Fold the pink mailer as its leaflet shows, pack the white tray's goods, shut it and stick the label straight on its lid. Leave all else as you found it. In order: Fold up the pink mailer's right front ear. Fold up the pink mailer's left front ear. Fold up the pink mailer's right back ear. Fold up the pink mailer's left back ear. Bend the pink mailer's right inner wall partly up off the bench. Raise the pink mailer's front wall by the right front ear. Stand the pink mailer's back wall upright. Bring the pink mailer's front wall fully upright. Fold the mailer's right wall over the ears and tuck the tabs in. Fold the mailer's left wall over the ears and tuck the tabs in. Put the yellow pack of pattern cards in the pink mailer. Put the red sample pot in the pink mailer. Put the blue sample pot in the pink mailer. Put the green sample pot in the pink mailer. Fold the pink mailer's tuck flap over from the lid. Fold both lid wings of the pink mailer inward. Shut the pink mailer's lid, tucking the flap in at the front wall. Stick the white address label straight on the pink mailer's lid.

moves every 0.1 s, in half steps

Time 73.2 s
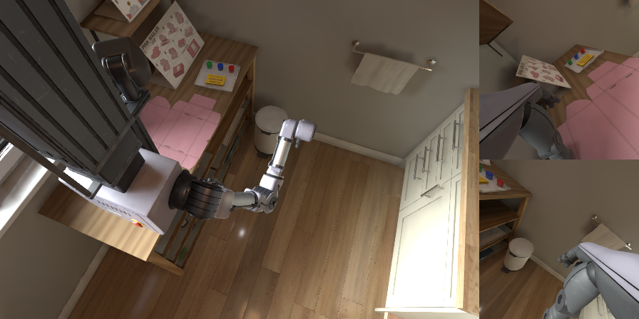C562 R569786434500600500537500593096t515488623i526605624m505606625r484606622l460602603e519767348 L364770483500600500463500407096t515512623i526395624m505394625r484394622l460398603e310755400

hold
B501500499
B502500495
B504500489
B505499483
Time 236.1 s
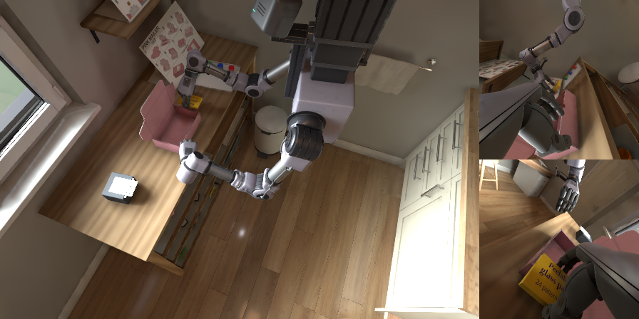C562 R429791492484599505471500404065t514505625i524586625m505585625r488543556l472540551e514762489 L438791415474588539488537408035t515479625i523429625m505428625r487428621l467427610e522778365

R455502409
R457508410499504502500
R456514412499504502500
R458526416500504500500
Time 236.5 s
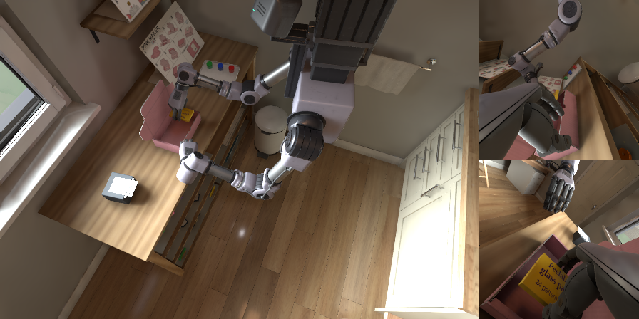C562 R420793475484599505468500405065t514505625i524586625m505585625r488543556l472540551e508757475 L438791415474588539488538408035t515479625i523429625m505428625r487428621l467427610e522778365

R461536419
R467550431
R474562448501502503500
R482564467
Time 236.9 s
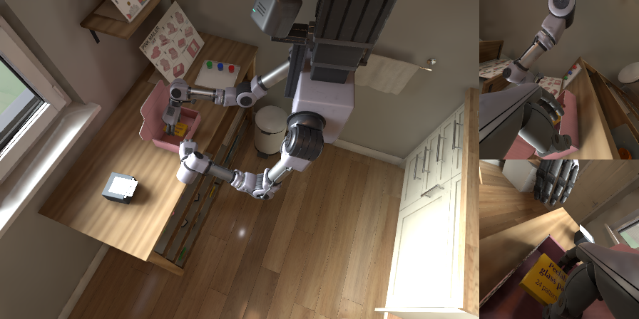C562 R411804457484599506467500406065t514505625i524586625m505585625r488543556l472540551e503750467 L438791415474588539488538408035t515479625i523429625m505428625r487428621l467427610e522778365

R491562482500502500500
R495548493
R498536499
R500524500
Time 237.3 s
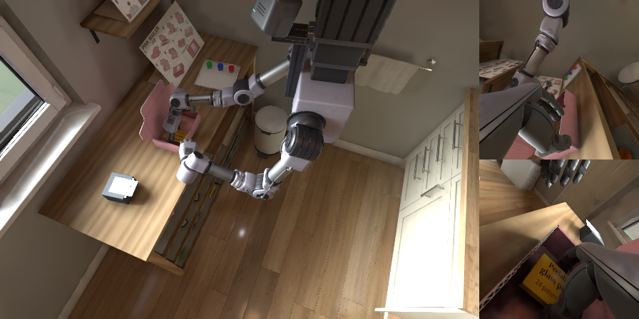C562 R410814454484599506466500406065t514505625i524586625m505585625r488543556l472540551e500747468 L438791416474588539488538408035t515479625i523429625m505428625r487428621l467427610e522778365

R502516501
R499508502
hold
hold
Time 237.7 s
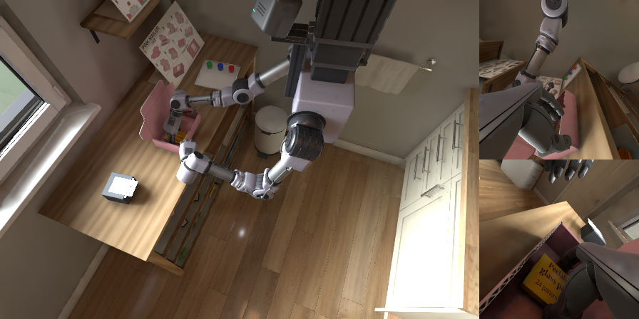C562 R410817455484599506466500406065t514505625i524586625m505585625r488543556l472540551e500746468 L438791416474588540488538408035t515479625i523429625m505428625r487428621l467427610e522778365

hold
Rt501509500i501498500m500493499
Rt500503500i500499500m500498500
Rt500499500i500501500m500501500
hold
Rt500499500i500501500m500501500
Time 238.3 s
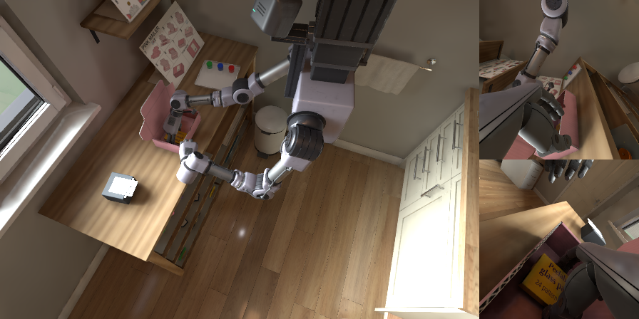C562 R410817455484599506466500406068t514503625i524587625m505587625r488543556l472540551e500746468 L438791416474588540488538408035t515479625i523429625m505428625r487428621l467427610e522778365

Ri500502500m500501500
Rt500497500i500504500m500503500
Rt500496500i501506500m500506500r500499503l500499502
Rr500499505l500499504
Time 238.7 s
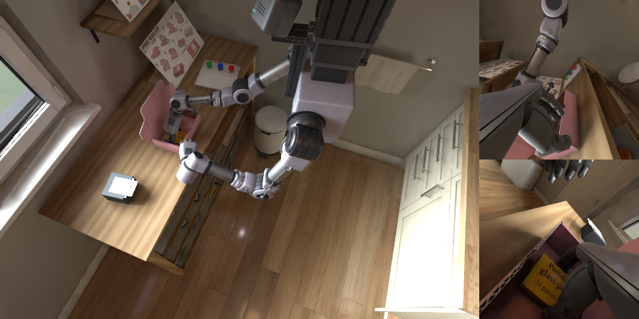C562 R410817455484599506466500406075t514501625i525591625m505590626r488543557l472540551e500746468 L438791415474588540488538408035t515479625i523429625m505428625r487428621l467427610e522778365

Rr500499505l500499504
Rt501501500r500499505l500499505
Rr500499504l500499504
Rr500498504l500499503
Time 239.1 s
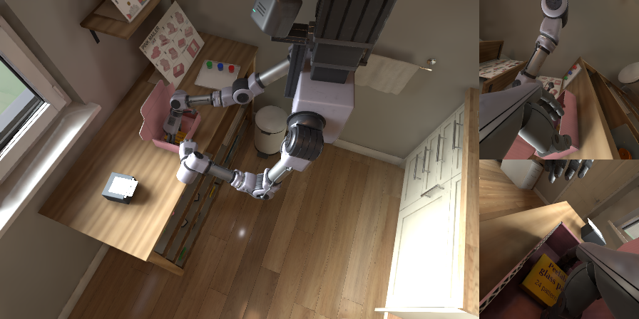C562 R410817455484599506466500406078t515500625i525594625m505593625r489541563l473538557e500746468 L438791416474588540488538408035t515479625i523429625m505428625r487428621l467427610e522778365

Rl500499502
R500496500
R500484500
R502470501
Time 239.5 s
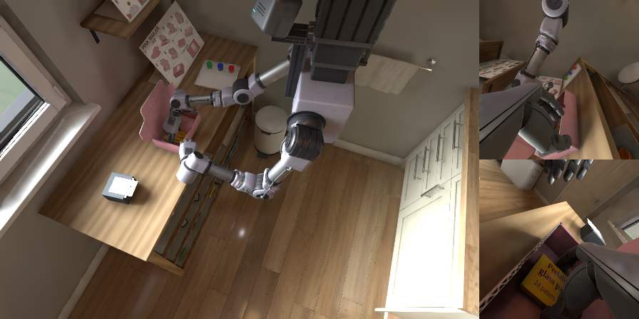C562 R410816455484599506466500406078t515501625i525594625m505593625r489540566l473537559e500747468 L438791416474588540488538408035t515479625i523429625m505428625r487428621l467427610e522778365

R505452507500502500500
R510440516
R519438534498504499500
R530442552497508496500
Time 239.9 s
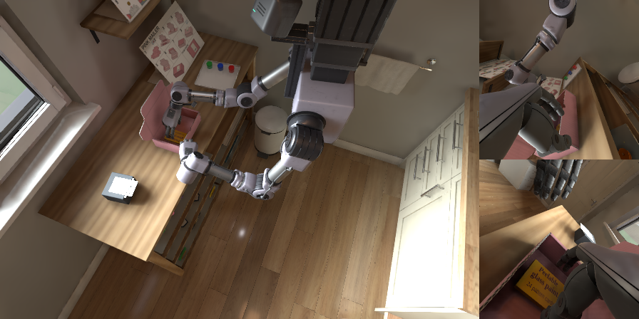C562 R412805457484598506465500406078t515501625i525594625m505593625r489540566l473537559e505752467 L438791415474588540488538408035t515479625i523429625m505428625r487428621l467427610e522778365

R540454568498510495500
R544466579498512495500
R548476585495512496500
R550482586495512496500
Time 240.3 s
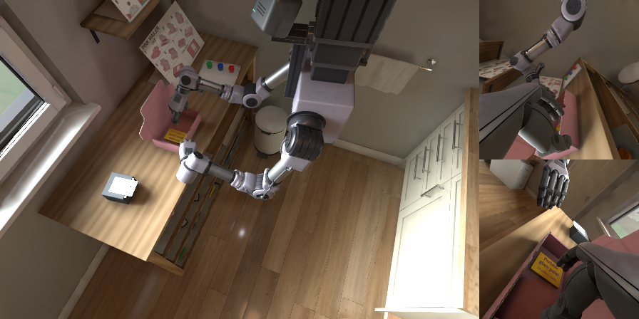C562 R421795472487599505457499410078t515501625i525594625m505593625r489540566l473537559e512761475 L438791415474588540488538408035t515479625i523429625m505428625r487428621l467427610e521778365

R550488584498514495500
R550492584498514495500
R550494586497512496500
R550494586497512496500
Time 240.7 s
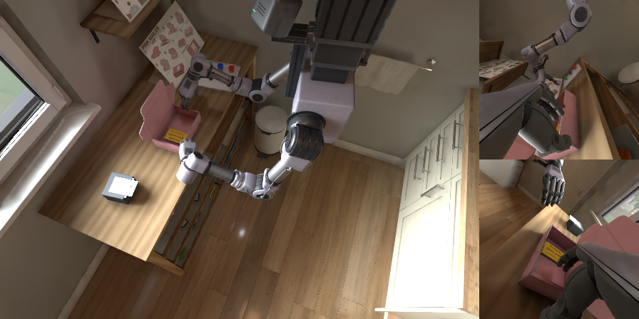C562 R433792494490599504447498415078t515501625i525594625m505593625r489540566l473537559e521767489 L438791415474588540488538408035t515479625i523429625m505428625r487428621l467427610e521778365

R550498584497514496500
R552500585497514496500
R551500587497514496500
R550500586497514496500
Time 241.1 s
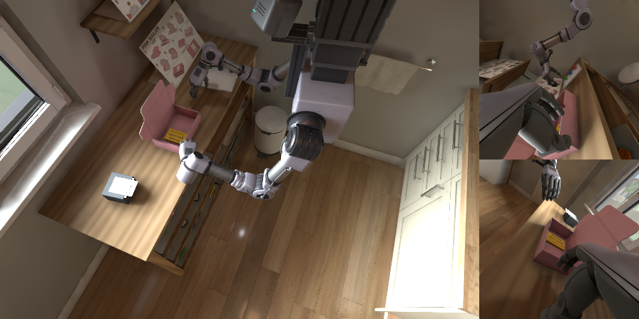C562 R445792512493600503438498421078t515500625i525594625m505593625r489540566l473537559e533769507 L438791415474588540488538408035t515479625i523429625m505428625r487428621l467427610e521778365

R550502584499512497500
R551504587499514497500
R553504588497514496500
R550504584497514496500
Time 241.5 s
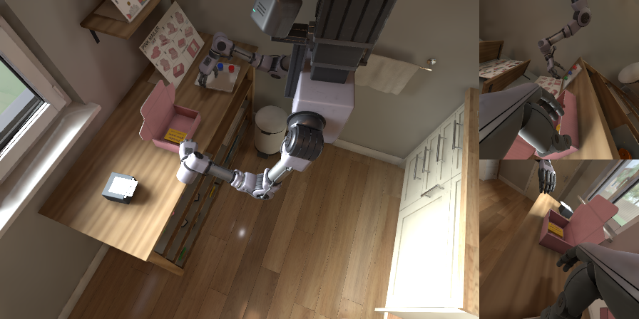C562 R456792531495600503431499428078t515500625i525594625m505593625r489540566l473537559e547765526 L438791416474588540488538408035t515479625i523429625m505428625r487428621l467427610e521778365

R552506585499514497500
R551508587499514497500
R551510587499514497500
R550510584496514498500
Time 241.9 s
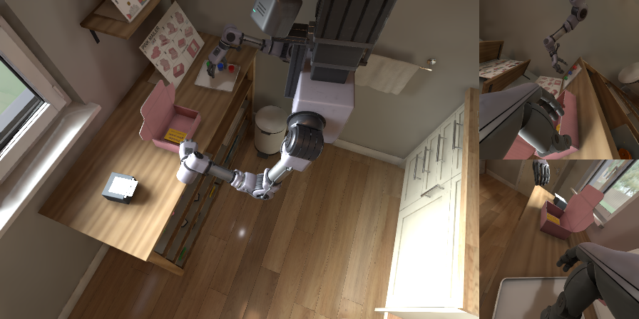C562 R467794550498600502423500436078t515500625i525594625m505593625r489540566l473537559e562755542 L438791416474588540488538408035t515479625i523429625m505428625r487428621l467427610e521778365

R552514585496512498500
R550518584499512497500
R544526574499512497500
R539530563499512497500
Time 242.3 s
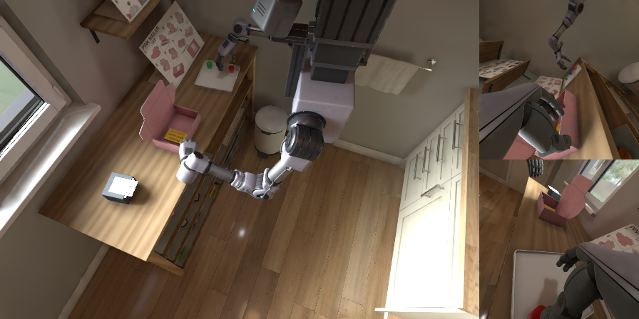C562 R478798567500600500418500443078t515500625i525594625m505593625r489540566l473537559e571744551 L438791416474588540488538408035t515479625i523429625m505428625r487428621l467427610e521778365

R527528542
R516522526500504500500
R506512512
hold
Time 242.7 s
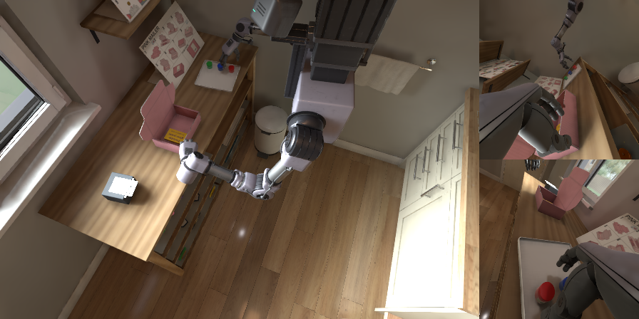C562 R482802574500600500415500447078t515500625i525594625m505593625r489540566l473537559e572743552 L438791415474588540488538408035t515479625i523429625m505428625r487428621l467427610e522778365

hold
R501500498
hold
Rt500501500i500497500m500498500
Rt500505500i499494500m500495500
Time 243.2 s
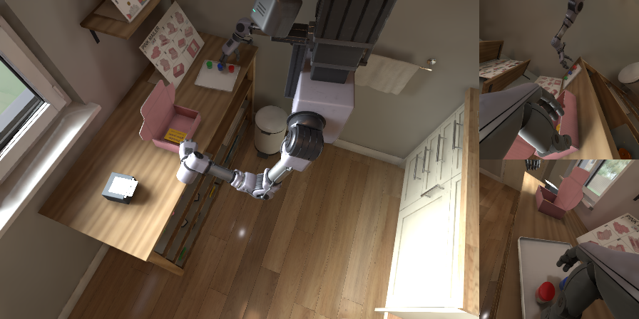C562 R482803574500600500415500447077t515501625i525593625m505593625r489540566l473537559e572743552 L438791416474588540488538408035t515479625i523429625m505428625r487428621l467427610e522778365

Rt500508500i499491500m500492500
Rt500510500i499494500m500490500
Rt500504500i499494500m500495500
Rt500503500i500495500m500496500
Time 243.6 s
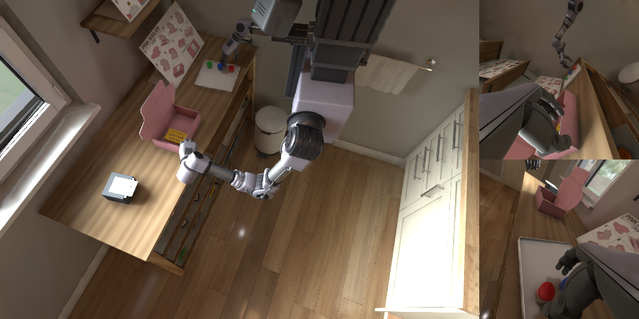C562 R482802574500600500415500447059t515510625i524584625m505583626r489540566l473537559e572743552 L438791416474588540488538408035t515479625i523429625m505428625r487428621l467427610e522778365

Ri500498500
Rt500513499i500494500m500493499r500501498l500500499
Rt500501500i500499500m500499500r500500501l500500501
Rt500505500i500497500m500498500r500500501l500501500
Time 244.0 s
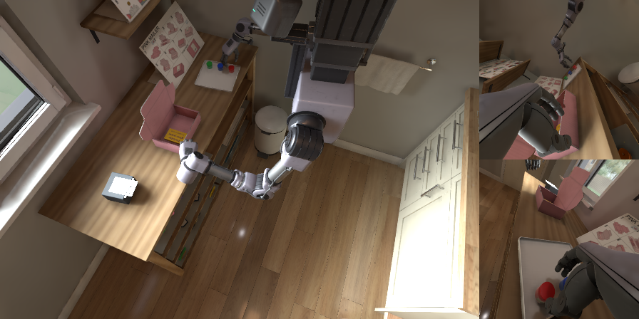C562 R482802574500600500415500447047t515517624i523579625m505578625r489540565l473537559e572743552 L438791416474588540488538408035t515479625i523429625m505428625r487428621l467427610e522778365

Rt500496500i500502500m500503500l500500501
hold
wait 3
R500506500
R500514500
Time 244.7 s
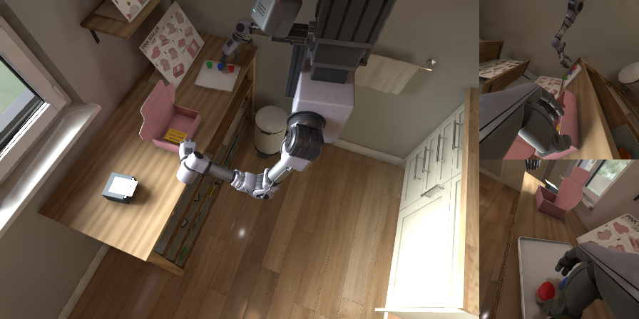C562 R482803574500600500415500447053t515513624i524581625m505581625r489540566l473537560e572743551 L438791416474588540488538408035t515479625i523429625m505428625r487428621l467427610e522778365

R502530501
R502542501
R503544499
R500538500
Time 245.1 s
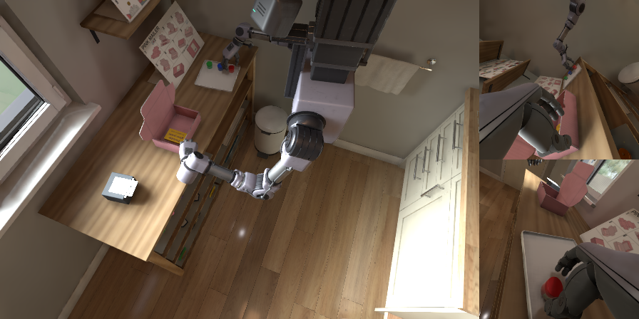C562 R483811574500600500416500447053t515513624i524581625m505581625r489540566l473537560e570748548 L438791415474588539488538408035t515479625i523429625m505428625r487428621l467427610e522778365

R499526502
R500516500
hold
hold
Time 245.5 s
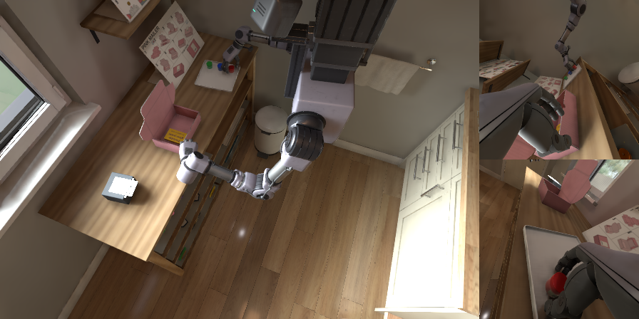C562 R483815574500600500416500447053t515513624i524581625m505581625r489540566l473537560e568750546 L438791416474588539488538408035t515479625i523429625m505428625r487428621l467427610e522778365

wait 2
Rt500502500i500498500m500498500
Rt500506500i500495500m500495500
Rt500509500i499492500m500492500
Rt500511500i499490500m500490500
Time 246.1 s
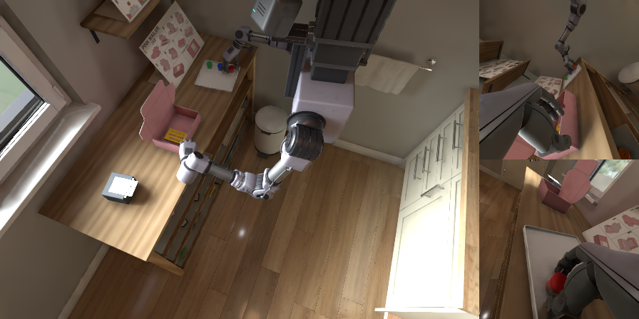C562 R483815574500600500415500447043t515518624i523576625m505576625r489540566l473537560e568750546 L438791416474588540488538408035t515479625i523429625m505428625r487428621l467427610e522778365

Rt500511500i499489500m500489500
Rt500510500i499490500m500489500
Rt500501500i500499500m500500499r500500499l500500499
Rt501506498i500499499m500500499r500500497l500500498
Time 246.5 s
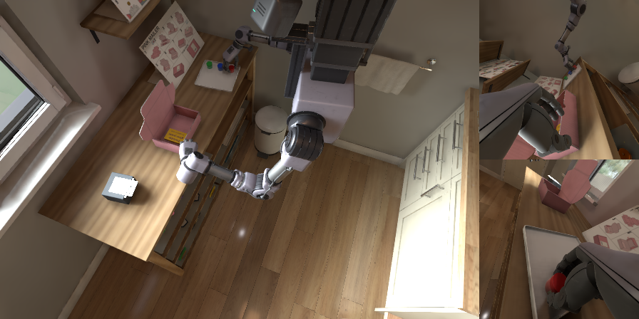C562 R483815574500600500415500447030t515524625i522568626m505569625r489540566l473537560e568750546 L438791416474588540488538408035t515479625i523429625m505428625r487428621l467427610e522778365

Rt501511496i500497498m500498498l500500497
Rt501510498r500500497
Rt501510498i499493499m500493499r500500497l500500497
Rm500493498r500500497
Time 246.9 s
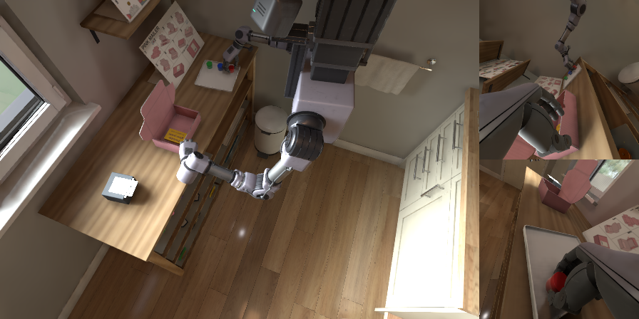C562 R483815574500600500415500447028t515526624i522569625m505569625r489540562l473537557e568750546 L438791415474588540488538408035t515479625i523429625m505428625r487428621l467427610e522778365

Rr500500497l500500498
Rm500495498r500501497l500500498
hold
R500496500r500501498l500501498
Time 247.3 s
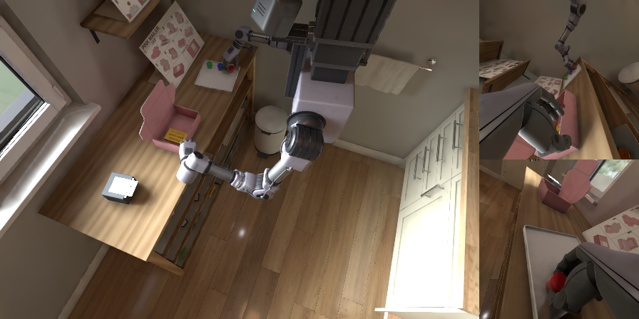C562 R483815574500600500415500447027t515526624i522568626m505568625r488541558l473538554e568750546 L438791415474588540488538408035t515479625i523429625m505428625r487428621l467427610e522778365

R500488500
R496474494r500501498l500501498
R490454484500498500500
R482440469
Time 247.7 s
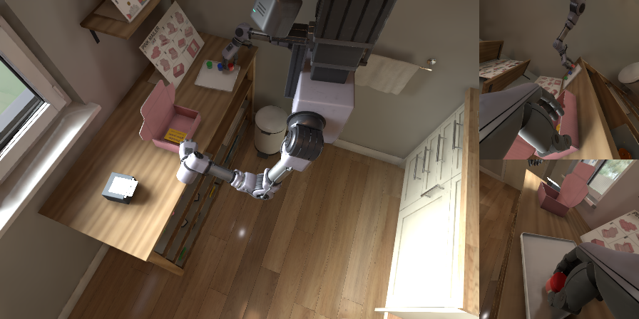C562 R481807571500600500416500446027t515526624i522568626m505568625r488542556l473539552e570747548 L438791416474588540488538408035t515479625i523429625m505428625r487428621l467427610e522778365

R471436450500496500500r500501499l500501499
R463444433500494500500
R456454421500492500500
R450464414498492499500
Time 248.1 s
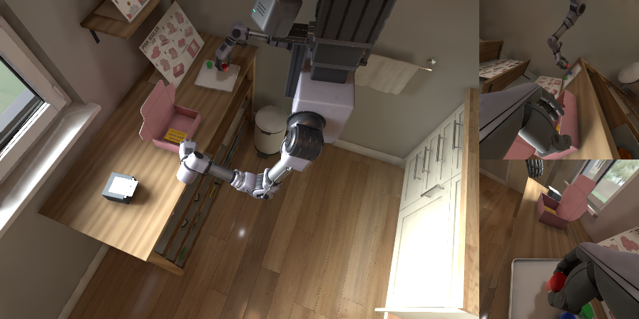C562 R473796556500600501419500442027t515526624i522568626m505568625r488543555l472540551e569749547 L438791416474588539488538408035t515479625i523429625m505428625r487428621l467427610e522778365

R450472414498492499500
R449478413500492500500
R448482410500492500500
R449484411499492502500
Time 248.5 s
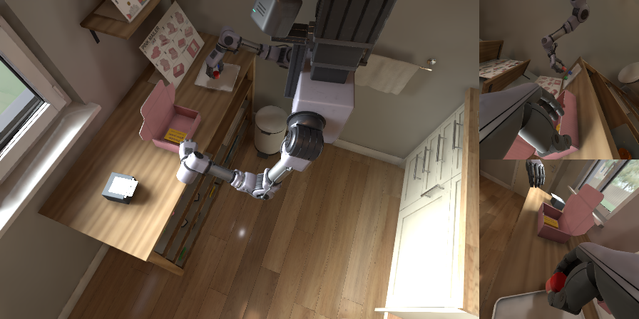C562 R463792540500600500422500438027t515526624i522568626m505568625r488543555l472540551e556760535 L438791415474588539488537408035t515479625i523429625m505428625r487428621l467427610e522778365

R450486410500492500500
R450490410500492500500
R447492408500492500500
R448496410500492500500
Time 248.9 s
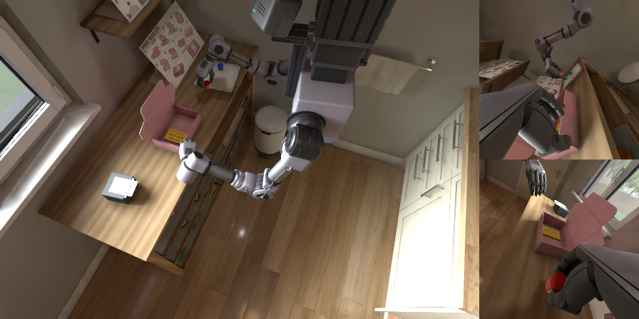C562 R452789520500600500425500433027t515526624i522568626m505568625r488543555l472540551e540769516 L438791415474588539488537408035t515479625i523429625m505428625r487428621l467427610e522778365

R448498410500492500500
R448500409500492500500
R448504409500492500500
R448508409500492500500
